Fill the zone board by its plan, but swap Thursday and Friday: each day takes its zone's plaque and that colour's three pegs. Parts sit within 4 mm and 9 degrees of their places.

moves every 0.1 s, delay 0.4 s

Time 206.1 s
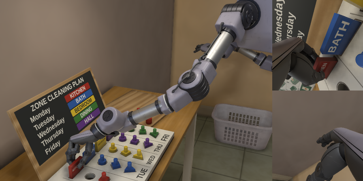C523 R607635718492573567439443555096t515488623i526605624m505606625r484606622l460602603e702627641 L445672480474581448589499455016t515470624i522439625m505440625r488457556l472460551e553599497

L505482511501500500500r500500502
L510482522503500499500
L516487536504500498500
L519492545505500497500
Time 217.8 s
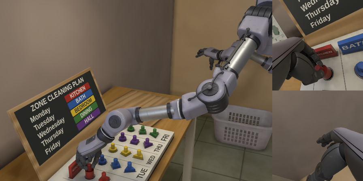C523 R606635691486573567435443550096t515488623i526605624m505606625r484606622l460602603e707627622 L459669473497600500600503503008t515466624i521443625m505443625r488458556l472461551e564599472

L500505500
L500505500
L500504500t500487496i499508498m500507497r500499500l500499500
L500505500t500495499i500503499m500502499
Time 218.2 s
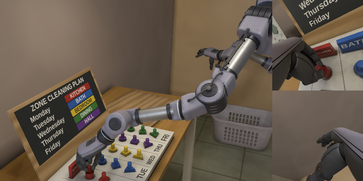C523 R606635691486573567435443550096t515488623i526605624m505606625r484606622l460602603e707627622 L459670473497600500600503503008t515466624i521443625m505443625r488458556l472461551e563600473

L500505500t500501500i500499500m500499500r500501500l500501500
Lr500501500l500501500
Li500499500m500499500
Lt500501500i500499500
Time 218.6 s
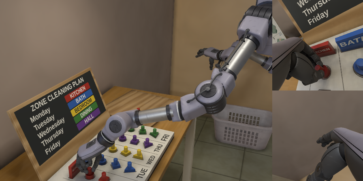C523 R606635691486573567435443550096t515488623i526605624m505606625r484606622l460602603e707627622 L459673473497600500600503503008t515466624i521443625m505443625r488457556l472460551e563601475

Lt500503500i500497500m500497500
Lt500507500i501492500m500491500r500501503l500501502
Lm500491500r500501505l500501505
Lt500503500m500495500r500501505l500502505
Lr500501506l500501505
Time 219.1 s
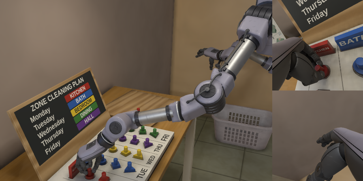C523 R606635691486573567435443550096t515488623i526605624m505606625r484606622l460602603e707627622 L459673473497600499600503503012t515468624i522440625m505441625r488458556l472461551e563601476

L500497500r500501505l500500504
L500491500
L501483504
L503476512
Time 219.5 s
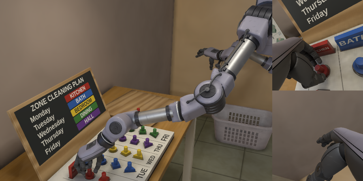C523 R606635691486573567435443550096t515488623i526605624m505606625r484606622l460602603e707627622 L459674473497600499600503503026t515474624i522433625m505433625r489459561l473463556e563602476

L506477525500501499500
L510485538
L512493546500502499500
L512499542
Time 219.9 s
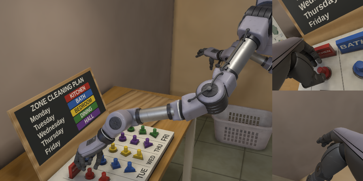C523 R606635691486573567435443550096t515488623i526605624m505606625r484606622l460602603e707627622 L459669474497600499600503503026t515474624i522433625m505433625r489460566l473462559e564600473

L509500533
L505500522
L503500513
L501500505
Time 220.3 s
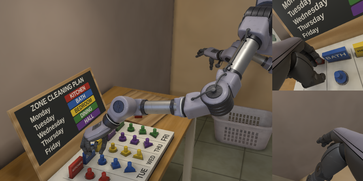C523 R606635691487573567435443550096t515488623i526605624m505606625r484606622l460602603e707627622 L463663490498600499600502501026t515474624i522433625m505433625r489460566l473462559e567600470

hold
hold
B500496498
B499484494
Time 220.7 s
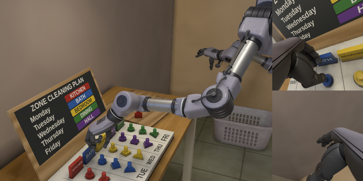C523 R606635691486573567435443550096t515488623i526605624m505606625r484606622l460602603e707627621 L465663498498600499600502501026t515474624i522433625m505433625r489460566l473462559e569604473

B497469487
B495456482
B495453480
B495457482
B497470488
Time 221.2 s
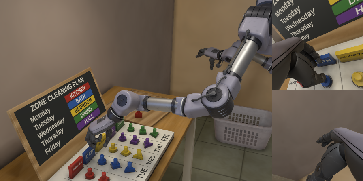C523 R608636692487574566435443551096t515488623i526605624m505606625r484606622l460602603e709627623 L466662501498600499600502500026t515474624i522433625m505433625r489460566l473462559e570604476

B499487495
hold
hold
hold
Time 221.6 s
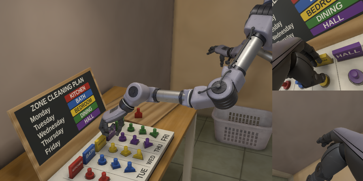C523 R629635709491573567438443554096t515488623i526605624m505606625r484606622l460602603e725627633 L477663525498600499600502495026t515474624i522433625m505433625r489460566l473462559e578605494

hold
hold
hold
hold
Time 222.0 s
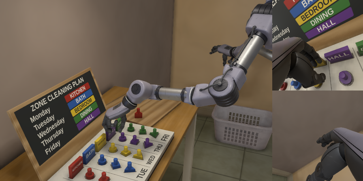C523 R632635711491573567439443554096t515488623i526605624m505606625r484606622l460602603e728627635 L478663528498600499600502494026t515474624i522433625m505433625r489460566l473462559e580604497

L501500501
L502500506
L505500514
L509500527500501500500
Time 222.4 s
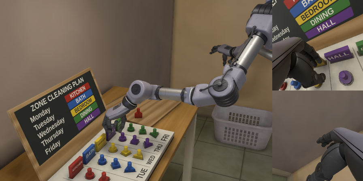C523 R632635711491573567439443554096t515488623i526605624m505606625r484606622l460602603e728627635 L479663528498600499600502494026t515474624i522433625m505433625r489460566l473462559e580604496

L512501537
L515501546500501499500
L517500550500501499500
L517500552500502500500
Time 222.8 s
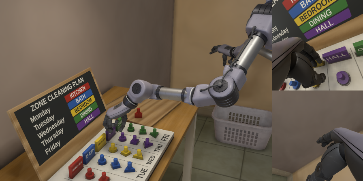C523 R632635711491573567439443554096t515488623i526605624m505606625r484606622l460602603e728627635 L480663531498600499600502494026t515474624i522433625m505433625r489460566l473462559e580606498

L517500551500502500500
L517501551501502499500
L517500551501502499500
L517501550500502499500
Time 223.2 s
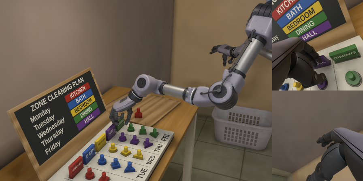C523 R632635711491573567439443554096t515488623i526605624m505606625r484606622l460602603e728627635 L486663549498600499600502493026t515474624i522433625m505433625r489460566l473462559e584614509

L517501551500502499500
L517502551
L517503549500501500500
L515504543500502500500
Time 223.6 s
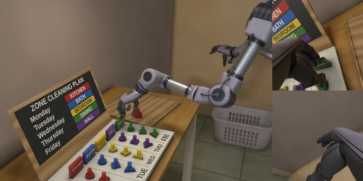C523 R632635711491573567439443554096t515488623i526605624m505606625r484606622l460602603e728627635 L493663570499600500599501490026t515474624i522433625m505433625r489460566l473462559e588622527

L512504535
L508504524
L505505515
L502504507
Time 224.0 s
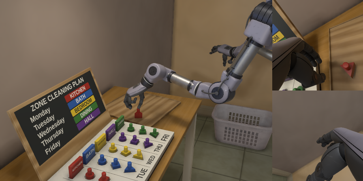C523 R632635711491573567439443554096t515488623i526605624m505606625r484606622l460602603e728627635 L500664592499600500599500488026t515474624i522433625m505433625r489460566l473462559e594625547

hold
hold
hold
hold
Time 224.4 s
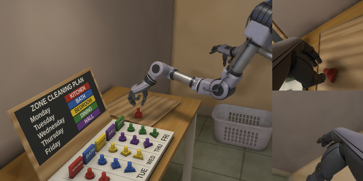C523 R632635711491573567439443554096t515488623i526605624m505606625r484606622l460602603e728627635 L504666603500600500599500486026t515474624i522433625m505433625r489460566l473462559e597625556

hold
L500500499
L499500499
L499500499
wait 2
L501506500500500499500
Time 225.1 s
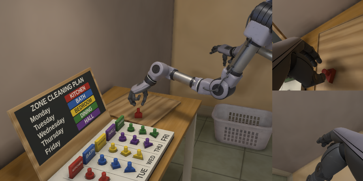C523 R632635711491573567439443554096t515488623i526605624m505606625r484606622l460602603e728627635 L504666604500600500599500486026t515474624i522433625m505433625r489460566l473462559e597625557

L501511500
L501514501
L501514501i500502500m500502500
L501513500t500496500i499505500m500505500
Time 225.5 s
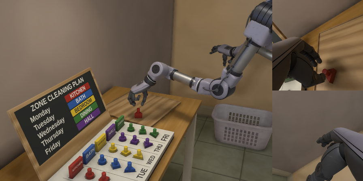C523 R632635711491573567439443554096t515488623i526605624m505606625r484606622l460602603e728627635 L504666603500600500599500486026t515474624i522433625m505433625r489460566l473462559e597625557

L500510500i499505500
L500506500i499506500m500505500
L500503501t500497500i499506500m500505500
L500502500t500497501i499506500m500505500
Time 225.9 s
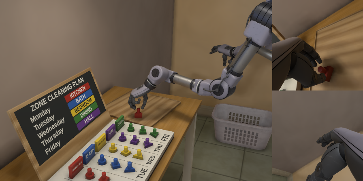C523 R632635711491573567439443554096t515488623i526605624m505606625r484606622l460602603e728627635 L504672604501600500599499486025t515474624i522434625m505434625r489460566l473462559e597625557

Li499506500m500505500
Li500503500m500505500
Lt500497499m500501499
Lt501489497i500505498m500503498r500499499l500500499
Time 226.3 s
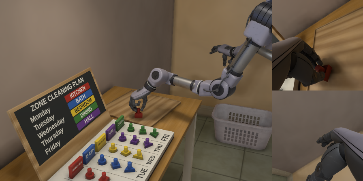C523 R632635711491573567439443554096t515488623i526605624m505606625r484606622l460602603e728627635 L504674604500600500599500486013t515469624i521441626m505441625r489460566l473462559e597625557

Lt502482494i499509496m500506496r500500497l500500497
L500499500t502481493i499510496m500508496
L500492500t502481493i499511496m500508496r500500497
L500483498r500500497l500500498
L498471490500498500500t502482494m500509496l500500498
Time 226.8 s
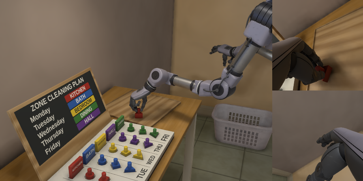C523 R632635711491573567439443554096t515488623i526605624m505606625r484606622l460602603e728627635 L504674603500600500599500486009t515468625i521444626m505443625r489460565l473462559e597625557

L497463479500497500500r500500497l500500498
L495464465500495500500t502480493i499512495l500499498
L494471454500492500500r500499497l500499498
L493481447500490500500l500499498
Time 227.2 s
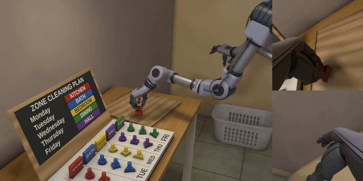C523 R632635711491573567439443554096t515488623i526605624m505606625r484606622l460602603e728627635 L504670603500600500599500487008t515466624i521444626m505444625r489460561l473462556e597625556

L492487443500490500500
L492493442500489500500r500499499l500499498
L492496442500487500500
L493499442500486500500
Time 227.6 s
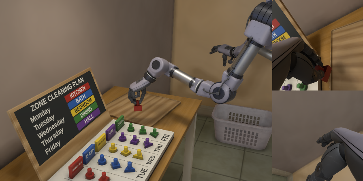C523 R632635711491573567439443554096t515488623i526605624m505606625r484606622l460602603e728627635 L502656587500600501600500496007t515466624i521444626m505444625r488459558l473461553e595626546

L493500443500486501500r500499499
L492500442499485501500
L492500442499484500500
L492500442500483500500
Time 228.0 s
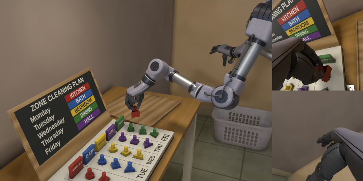C523 R632635711491574567439443554096t515488623i526605624m505606625r484606622l460602603e728627635 L499653563500600501599500513007t515466624i521444626m505444625r488458557l472460551e591623523

L492500442500483501500
L493500442499483501500
L493499442499483501500
L492499442500484501500
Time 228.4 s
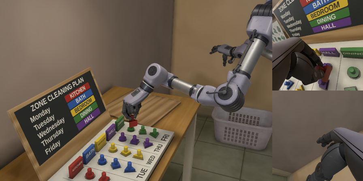C523 R632635711491573567439443554096t515488623i526605624m505606625r484606622l460602603e728627635 L496654539499600500594501534007t515466624i521444626m505444625r488457556l472460551e587613502

L492499443500485500500
L492500443499486500500
L492500444499487500500
L493502443500488501500
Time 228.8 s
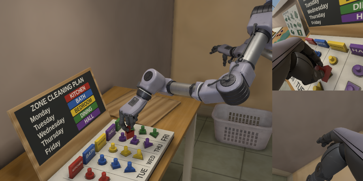C523 R632635711491573567439443554096t515488623i526605624m505606625r484606622l460602603e728627635 L493654515497600499583502556007t515466624i521444626m505444625r488457556l472460551e584597485

L493504443500489501500
L493508444499490500500
L493513448499490500500
L495520456499492500500
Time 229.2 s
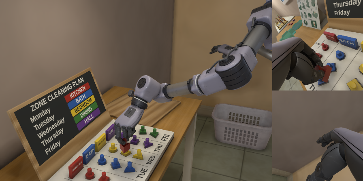C523 R632635711491573567439443554096t515488623i526605624m505606625r484606622l460602603e728627635 L489654490498600499570503572007t515466624i521444626m505444625r488457556l472460551e579579475

L497525468499495501500
L499525482499497500500
L500520495
L499511501
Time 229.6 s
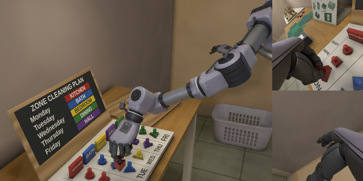C523 R632635711491573567439443554096t515488623i526605624m505606625r484606622l460602603e728627635 L486658467497600498558503581007t515466624i521444626m505444625r488457556l472460551e578577475

hold
hold
hold
hold
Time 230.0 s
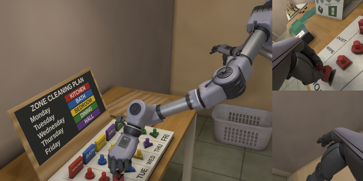C523 R632635711491573567439443554096t515488623i526605624m505606625r484606622l460602603e728627635 L486667461498600498555503583007t515466624i521444626m505444625r488457556l472460551e579590483

hold
L500500501
hold
hold
hold
